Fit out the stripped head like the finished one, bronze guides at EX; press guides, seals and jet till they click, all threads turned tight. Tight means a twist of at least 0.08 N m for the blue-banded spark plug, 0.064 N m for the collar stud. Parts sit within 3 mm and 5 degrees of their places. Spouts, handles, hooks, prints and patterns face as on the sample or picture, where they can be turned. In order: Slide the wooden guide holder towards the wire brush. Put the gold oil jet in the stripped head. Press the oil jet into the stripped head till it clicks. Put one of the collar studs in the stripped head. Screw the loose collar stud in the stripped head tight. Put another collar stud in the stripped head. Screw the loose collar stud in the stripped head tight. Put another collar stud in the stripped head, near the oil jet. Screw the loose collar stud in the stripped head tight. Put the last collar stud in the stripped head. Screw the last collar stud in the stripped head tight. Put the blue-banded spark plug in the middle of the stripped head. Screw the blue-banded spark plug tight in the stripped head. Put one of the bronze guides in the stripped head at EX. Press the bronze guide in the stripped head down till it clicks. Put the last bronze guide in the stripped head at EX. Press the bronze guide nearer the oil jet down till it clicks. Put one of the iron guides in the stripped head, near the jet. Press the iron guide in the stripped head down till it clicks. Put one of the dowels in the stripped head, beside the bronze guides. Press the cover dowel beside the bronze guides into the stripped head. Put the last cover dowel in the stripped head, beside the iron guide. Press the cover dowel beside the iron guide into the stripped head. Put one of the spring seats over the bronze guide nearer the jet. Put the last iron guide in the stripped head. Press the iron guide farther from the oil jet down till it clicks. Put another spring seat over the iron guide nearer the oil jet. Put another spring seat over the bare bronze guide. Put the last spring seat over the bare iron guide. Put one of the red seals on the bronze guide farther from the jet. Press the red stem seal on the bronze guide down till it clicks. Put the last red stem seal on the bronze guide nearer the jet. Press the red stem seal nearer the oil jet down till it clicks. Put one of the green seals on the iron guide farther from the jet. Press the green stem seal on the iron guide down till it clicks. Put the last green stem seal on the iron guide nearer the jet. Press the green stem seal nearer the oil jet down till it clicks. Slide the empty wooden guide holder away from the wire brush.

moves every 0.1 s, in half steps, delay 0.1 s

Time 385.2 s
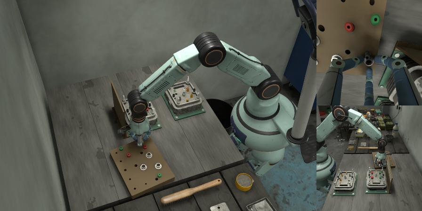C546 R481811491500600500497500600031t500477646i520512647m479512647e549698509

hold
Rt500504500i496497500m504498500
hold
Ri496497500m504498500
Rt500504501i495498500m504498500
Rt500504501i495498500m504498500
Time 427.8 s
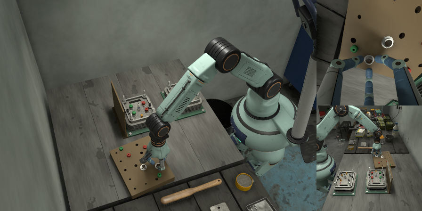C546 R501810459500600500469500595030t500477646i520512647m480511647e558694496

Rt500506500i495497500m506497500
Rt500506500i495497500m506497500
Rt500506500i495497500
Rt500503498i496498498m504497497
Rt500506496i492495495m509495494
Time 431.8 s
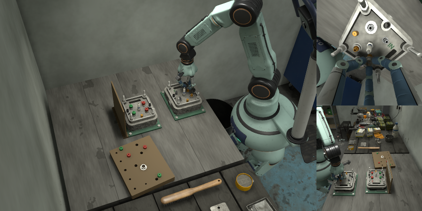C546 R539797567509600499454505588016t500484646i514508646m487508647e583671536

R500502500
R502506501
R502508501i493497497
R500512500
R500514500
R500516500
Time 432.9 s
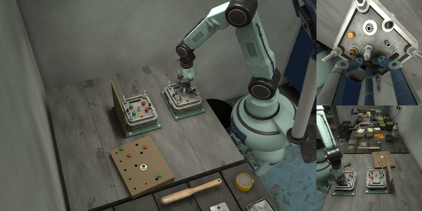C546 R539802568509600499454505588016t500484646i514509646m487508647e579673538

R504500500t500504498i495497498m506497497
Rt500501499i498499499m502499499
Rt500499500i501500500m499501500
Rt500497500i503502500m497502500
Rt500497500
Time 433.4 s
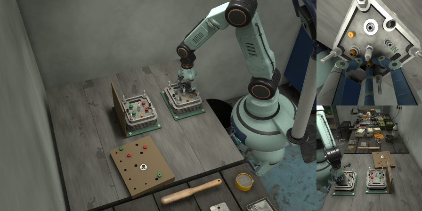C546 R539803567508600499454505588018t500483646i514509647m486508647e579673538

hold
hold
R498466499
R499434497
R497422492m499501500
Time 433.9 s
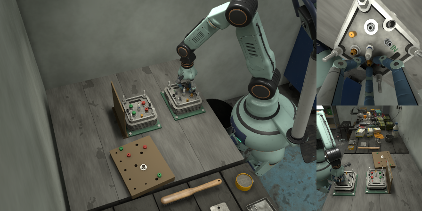C546 R539800567509600499454505588023t500480646i517510646m484510647e581672537

R489428478t500497500i503501500m496502500
R473452450499502497500
R460478422499504497500i503501500
R455494409500506500500
R452500403501506503500
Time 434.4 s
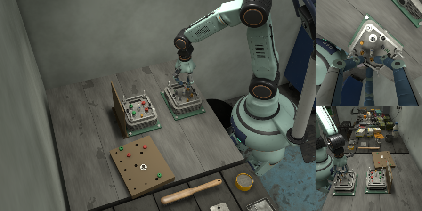C546 R534784557509600499455505589029t500477646i519511646m480511647e590668530

R452506403500506504500
R452510403499508504500
R452516403499508504500
R452520403500508504500
R452522403500508504500
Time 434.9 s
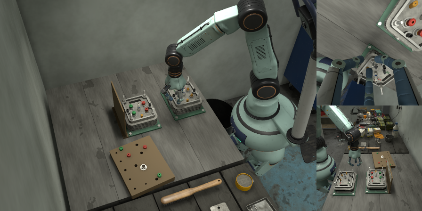C546 R521786530507600500461503592030t500477646i520512646m480512647e585670525

R452524403499508504500
R454526404499508504500
R454526404500508504500
R454524406500508506500
R452524405498506506500
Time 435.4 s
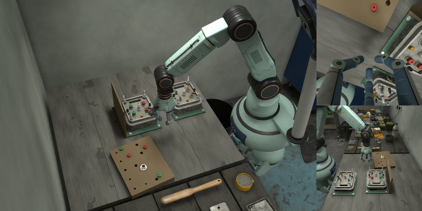C546 R508792504503600501468501595030t500477646i520512646m480512647e573677518

R452526405499506504500
R454526406499508502500
R454526404499508502500
R454526406499508502500
R453528408499508502500
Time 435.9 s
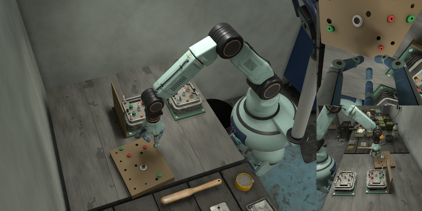C546 R495798477501600501475500597030t500477646i520512646m480512647e561688506

R457530414499506502500
R470532436499504502500
R481530460
R491518484
R497506497
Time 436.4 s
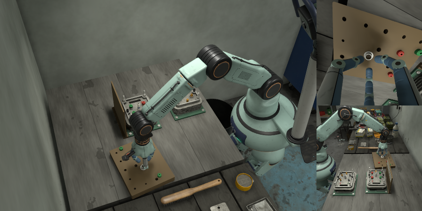C546 R485806458500600501480499598030t500477646i520512646m480512647e551702495

hold
hold
R500516500
R500528500t500505500i496498500m505497499
R500522500
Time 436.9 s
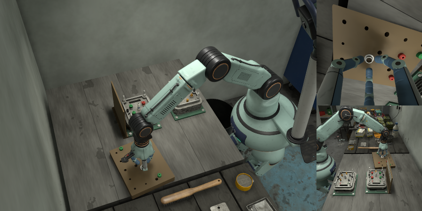C546 R485808457500600500479500598030t500477646i520512646m480512647e551703494

Ri496498500m505497500
Rt500505500i496497500m504498500
Ri496497500m504498500
Rt500505500i496497500m505497500
Rt500501499i498499499m502498499
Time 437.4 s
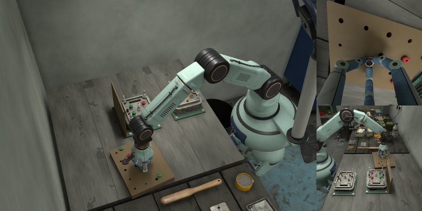C546 R485811457500600500479500598018t500484647i515509647m485509647e550705494

Rt500504497i494496496m506496496
Rt500505497i493496496m507496496
hold
hold
R506486513
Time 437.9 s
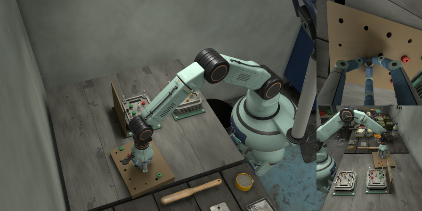C546 R485811457500600500479500598016t500484646i514508646m486508646e550705494

R512470530
R520462558
R530464581
R535470591498500499500
R536474594497500501500
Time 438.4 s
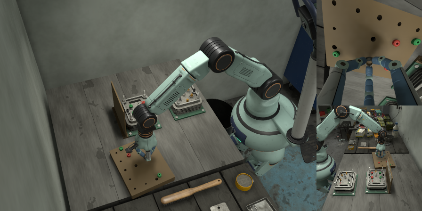C546 R490804469500600500479500598016t500484646i514508646m486508647e555695501

R536474594
R535474596499500502500
R535474596497500501500
R536474594497502501500
R536476594499500502500
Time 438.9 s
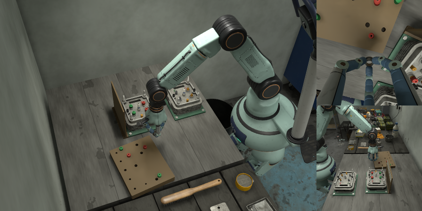C546 R499797495498600497479503598016t500484646i514508646m486508647e567681514

R535476596499500502500
R536476594497500501500
R535478596497500501500
R535482596499500502500
R535482596499500502500
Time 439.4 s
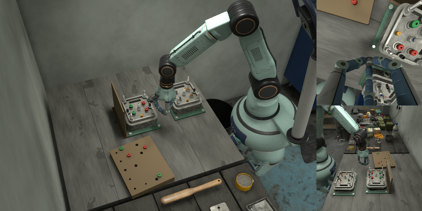C546 R509790522496600494479505598016t500484646i514508646m486508647e579673524

R536484594
R535488596500500500500
R535492596
R534498593
R530518581
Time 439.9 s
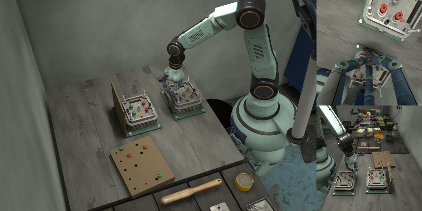C546 R519787548494600493479506598016t500484646i514508646m486508647e586670530

R523536561
R511544532
R503542510
R500524500
R501508498
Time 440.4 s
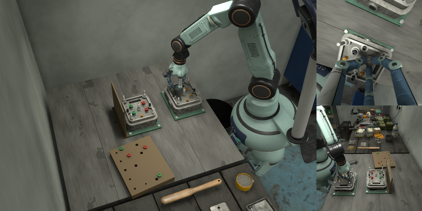C546 R524795562495600493479506598016t500484646i514508646m486508647e581672535

hold
hold
R500502500i495496497m507496496
R503506499
R503510499
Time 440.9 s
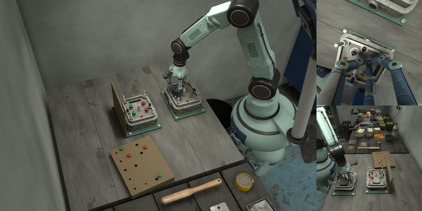C546 R524797562495600493479505598016t500484646i514508646m486508646e580672536

R500512500
R499514502
R502516501
R502516501
R502512501
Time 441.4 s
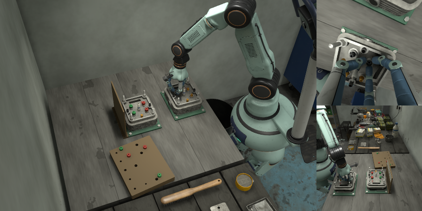C546 R525801562495600493479505598016t500484646i515508646m487508646e578673537

R501510503m505496498
R500508500
R499506497
R497502497t500504498i495498498m504497498
Rt500501500i499499500m502499499
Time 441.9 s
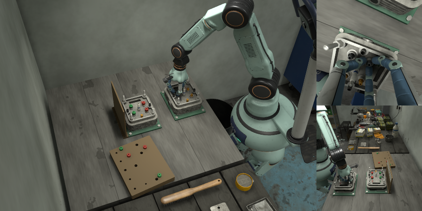C546 R525803562495600493479505598016t500484646i514508646m486507646e576674537

R500500500t500499500i501500500m500501500
Rt500497500i503501500m498502500
hold
hold
Rt500499500m498501500
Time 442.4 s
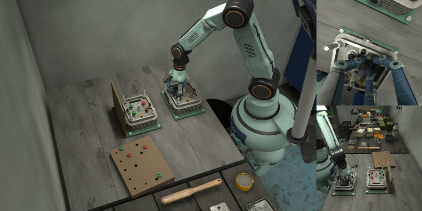C546 R525803562495600493479505598021t500481646i517509646m484509646e576674537

R500494500501500498500i500501500
R500468500507500494500
R499440497513500490500
R499428497510500491500
R500432500
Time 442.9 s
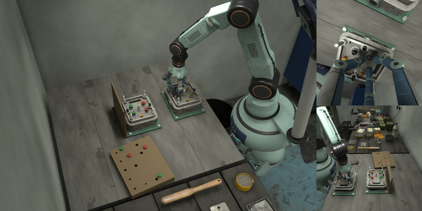C546 R525794562499600499479501598023t500480646i517510646m483510647e580672535

R499458502
hold
hold
hold
R500500500t500499500i501501500
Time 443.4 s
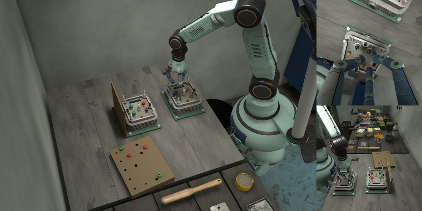C546 R525786562500600500480500598023t500480646i517510646m483510647e585670532

Rt500491503i508505503m492505503
Rt500471506i525515506m475515506
Rt500453503i542524503m457525503
Rt500452498i545526497m455526497
Rt500464494i533519494m468518494
Ri517510495
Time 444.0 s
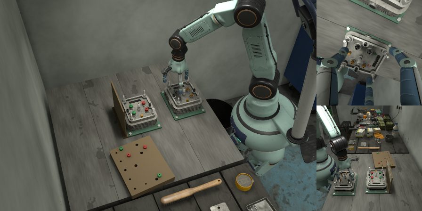C546 R525786562500600500480500598123t500430650i560535650m440535650e585670532

Rt500493498
Rt500498499
hold
R499500497t500506500i495497500m505497500
R491498484t500514500i490494500m510494500
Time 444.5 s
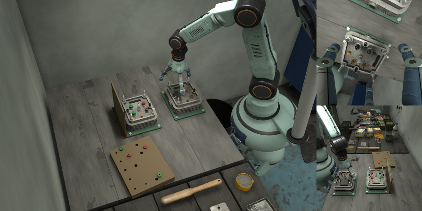C546 R525786562500600500480500598142t500418646i570541647m430540647e585670532

R485498468i490494500m510494500
R481498460t500509500i491495500m509495500
R481498460t500506500i491495500m509495500
R481498462500502500500i491494500m509495500
R481498462t500505500i491494500m509495500
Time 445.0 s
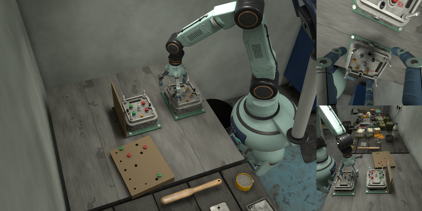C546 R520786553501600500480500598113t500435647i555532647m445532647e585670530

R481500460t500506500i491494500m509495500
R481500460500502500500t500508500i490495500m509495500
R481498462t500508500i490495500m510495500
R479498461t500508500i490495497m510494497
R481498460499502502500t500508500i490494492m510494493
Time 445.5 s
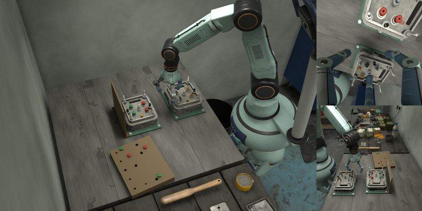C546 R515785542501600501481500598085t500445647i541524647m458524647e583671528

R481498460t500508500i490494489m510494489
R481498462t500510497i490494488m510494488
R481500462498502499500t500512492i490494492m510494492
R480498460t500512489i490494496m509495496
R481498460t500512489i494496499m509495499
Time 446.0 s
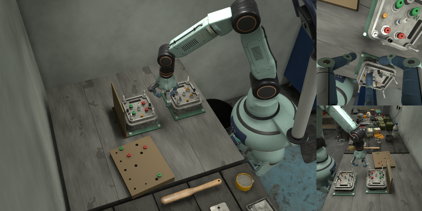C546 R509785531500600500483500599050t500461642i525515633m474515633e580672526

R481498460500502500500t500510493i496497500m505497500
R481498462t500508496i497498500m504498500
R481498462t500506499i497499500
R481498460t500505500
R481500462500502500500t500505500
